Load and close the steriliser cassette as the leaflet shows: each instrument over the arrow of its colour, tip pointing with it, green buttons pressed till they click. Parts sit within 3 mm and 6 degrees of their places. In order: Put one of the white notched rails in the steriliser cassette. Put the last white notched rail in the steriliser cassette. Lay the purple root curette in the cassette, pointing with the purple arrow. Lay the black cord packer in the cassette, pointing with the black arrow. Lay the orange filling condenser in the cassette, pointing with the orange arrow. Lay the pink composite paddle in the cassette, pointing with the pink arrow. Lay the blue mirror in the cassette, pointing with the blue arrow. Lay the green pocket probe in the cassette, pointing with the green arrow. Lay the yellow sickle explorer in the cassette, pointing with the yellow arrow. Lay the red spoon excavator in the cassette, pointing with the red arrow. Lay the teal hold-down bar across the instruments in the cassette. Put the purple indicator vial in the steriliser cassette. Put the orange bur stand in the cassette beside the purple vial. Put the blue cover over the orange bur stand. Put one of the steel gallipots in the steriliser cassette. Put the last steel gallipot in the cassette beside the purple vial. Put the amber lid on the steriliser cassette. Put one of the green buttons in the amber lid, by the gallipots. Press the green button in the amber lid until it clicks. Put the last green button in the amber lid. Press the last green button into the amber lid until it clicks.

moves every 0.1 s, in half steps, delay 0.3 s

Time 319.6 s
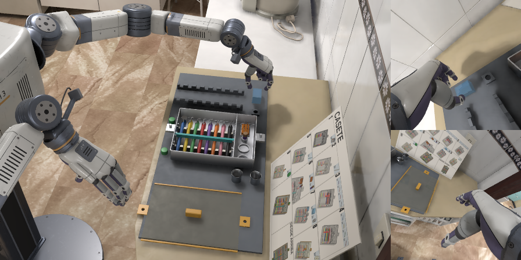C545 R454702408500600500595500468096t515488623i521606624m504606625r487607622l472604602e394678345 L559752558500600500401500512025t515481624i515425625m506457574r491460566l479461560e456705583

hold
L499504502
hold
hold
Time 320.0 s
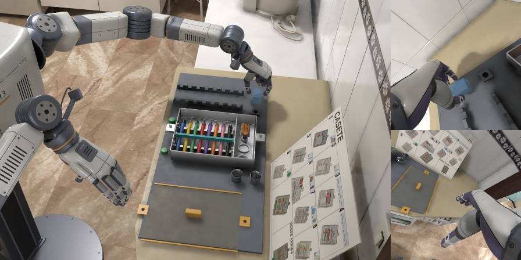C545 R454702408500600500595500468096t515488623i521606624m504606625r487607622l472604602e394678345 L559758558500600500401500512025t515481624i515425625m506457574r491460566l479461560e455707583

Lt500498500i500502500
Lt500496500i500505500
Lt500496500
Lt500496500i499505500
Lt500496500i499505500
Li500505500
Lt500497500i500506500
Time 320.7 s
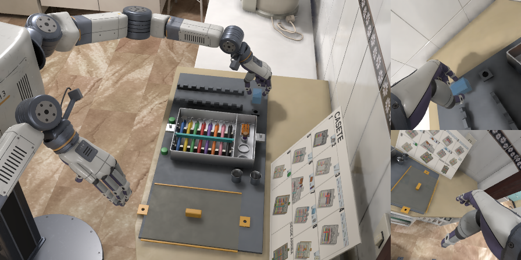C545 R454702408500600500595500468096t515488623i521606624m504606625r487607622l472604602e394678345 L559759558500600500401500512020t515478624i515429625m506457574r491460566l479461560e455707583

Lt500499500i500504499
Lt501494499i501507498m500499498r500499498l500500498
Lt501491498i502508497m500500497r500500497l500500497
Lm500500497
